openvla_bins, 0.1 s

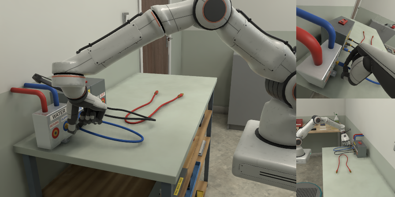R -249 114 935, -24 88 40, 34 -31 89, 0, tips 25 55 154, 26 79 156, 9 62 92, -14 58 83, -30 58 75. Base. Camera 442, -2 -95 -32

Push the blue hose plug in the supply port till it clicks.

126 127 128 128 128 128 1 128 128 128 128 128 128 128 129 127 128 129 127 128 128 127 128 128 128
